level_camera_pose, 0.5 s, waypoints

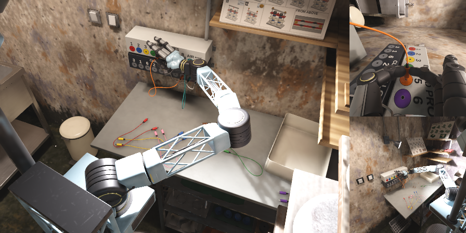R -113 885 1311, -78 14 60, -12 -99 6, 4, tips 0 -16 157, 30 101 174, 0 11 159, -30 94 176. Base. Camera 1239, -1 72 70, 100 2 0
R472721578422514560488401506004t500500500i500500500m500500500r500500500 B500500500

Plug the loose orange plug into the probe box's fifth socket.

R471721581421514560486401506000t500517490i500506496m500472480 B501500500
